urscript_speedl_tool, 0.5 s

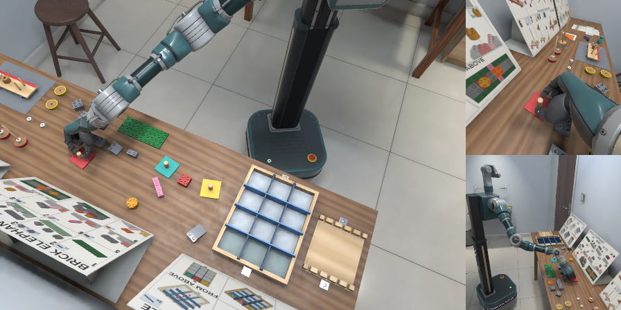R -443 876 458, -16 87 -47, -95 -1 31, 12, tips 15 27 124, 15 66 126, 6 43 74, -10 40 66, -21 39 60. Base. Camera 901, 3 89 46, 100 -3 0

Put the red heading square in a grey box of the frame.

speedl(in_tool([0.002, 0.000, 0.001, 0.00, 0.00, 0.00]), a=5)
rq_move(255)
set_thumb([0.000, 0.015, -0.001])
set_index([0.002, -0.023, 0.001])
set_middle([0.000, 0.000, 0.000])
set_ring([0.000, 0.000, 0.000])
set_little([0.000, 0.000, 0.000])
set_base([0.000, 0.000, 0.000])
